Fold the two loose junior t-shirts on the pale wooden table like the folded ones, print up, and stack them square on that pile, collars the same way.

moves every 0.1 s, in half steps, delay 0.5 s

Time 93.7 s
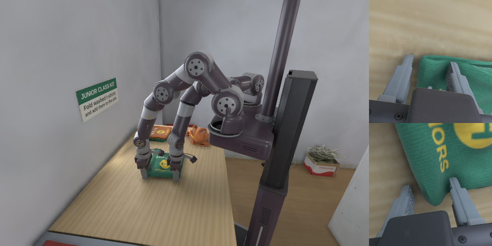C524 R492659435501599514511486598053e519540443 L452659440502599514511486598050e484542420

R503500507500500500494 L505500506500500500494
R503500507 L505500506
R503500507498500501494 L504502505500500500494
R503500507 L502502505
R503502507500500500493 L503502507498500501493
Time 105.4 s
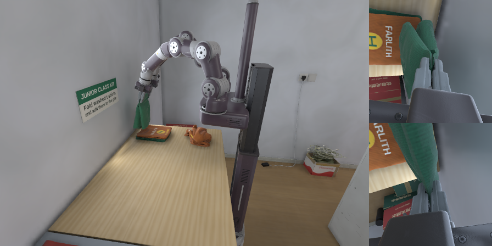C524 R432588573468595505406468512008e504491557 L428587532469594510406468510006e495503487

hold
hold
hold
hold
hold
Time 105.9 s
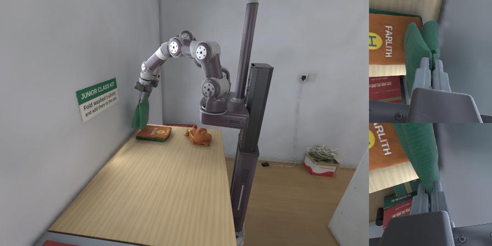C524 R432587573468595505406468512008e504491557 L428587532468594510406467510006e495503487

hold
R495500502501500502500 L495500502
R485504507502500504500 L483504506501500502500
R476510511504500505500 L472510511502500504500
R471514513504500505500 L468518512504500505500
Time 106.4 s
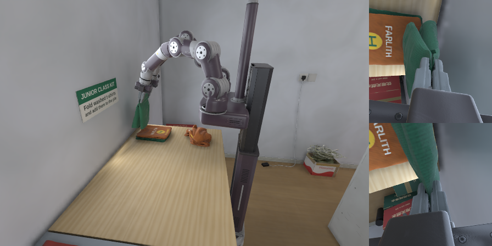C524 R432587573468595505406468512008e504491557 L428587532469594510406468510006e495503487

R472522511505500506500 L468524512505500506500
R475526509506500508500 L474530510505500506500
R486532504 L485536505502500505500
R496536502502500504500 L494538501502500504500
R504540500 L504540498
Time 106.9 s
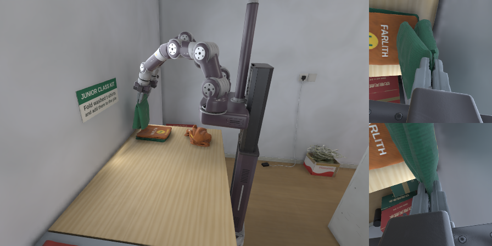C524 R429589574467594506407466511008e502493558 L425588534468594511406467510006e492506488

R513540499499498498500 L512540497499500498500
R524532496500498496500 L524532496498500495500
R535524495499500494500 L537524494499500494500
R542520492499500494500 L543520494499500494500
R545518493499500494500 L545520493498500495500
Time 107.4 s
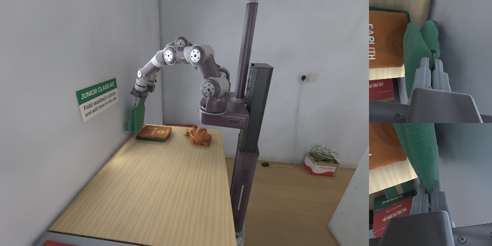C524 R423597576463592509408462511008e497500559 L418597536464592513408463509006e488513490

R543520494499500494500 L542522492498498495500
R541522495499500494500 L541524493498498495500
R539524494499500494500 L539524494498500495500
R539524494499498494500 L541524493498500495500
R541522495 L541522493
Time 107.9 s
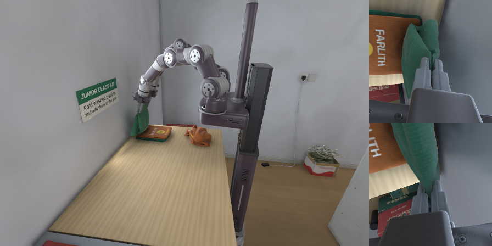C524 R430606576466594508407466511008e496502560 L425606536468594513406467510006e489516491

R541522495500500496500 L541524495500500496500
R541526493 L541526493499500494500
R537528494500500496500 L537526494
R537528494 L535528495
R537528494498498496500 L534528493499500498500
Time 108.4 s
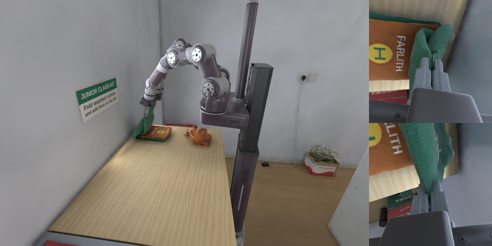C524 R440613574472596507405471511008e496502560 L435613534473596510405471510006e492516492

R535528495 L536530493498500496500
R535530495499500498500 L534530493
R532530494499500498500 L534532493499500498500
R531532495 L531532495499500498500
R531532495501498497500 L531534495
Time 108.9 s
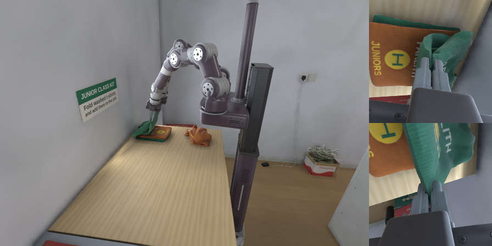C524 R450620573475597507404474511008e495503561 L445620534475596510404474511006e495517493

R529534496 L529534496499500498500
R529534496501500497500 L528534494
R527536497 L526536495
R526536495499500498500 L526536495501498497500
R524536496 L524536496
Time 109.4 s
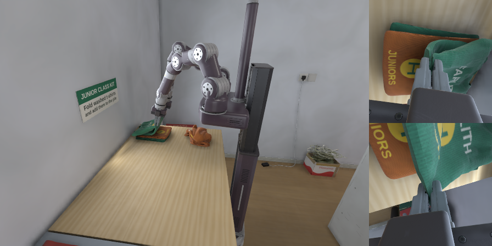C524 R458629572477597506404476512008e493508563 L454629532477597509403476511006e497521494

R518528496 L520530495499500498500
R514520496 L514522496
R508510499 L507510497
R504502498
hold
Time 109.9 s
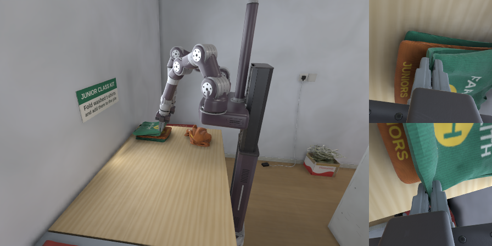C524 R465639571479597506403478511008e490515564 L460639532479597508403478511006e499527496

hold
hold
hold
hold
hold
